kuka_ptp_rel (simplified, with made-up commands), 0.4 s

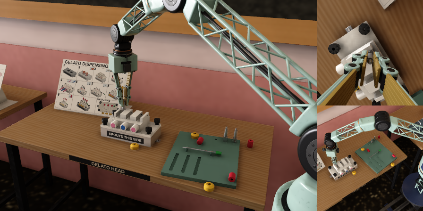R joints 34 59 61 0 60 7, 872 -558 166, 0 1 -100, -65 -76 -1, 12. Torso joints 229. Base. Camera 206 712 765, 32 -86 -40, -93 -36 2

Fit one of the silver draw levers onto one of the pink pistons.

PTP_REL {A1 -0.01, A2 -0.08, A3 0.22, A4 0.00, A5 -0.24, A6 0.00}
GRIP(27.8)
